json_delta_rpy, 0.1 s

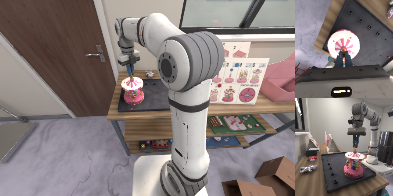R 524 225 208, 0 0 -100, 61 -79 1, 7. Base. Camera 5 147 518, 71 -3 -71, -4 -100 0

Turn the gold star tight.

{"arm": {"position": {"x": 0.1, "y": 0.0, "z": 0.0}, "rotation": {"roll": 0.0, "pitch": 0.3, "yaw": -0.1}, "grip": 0.42}}
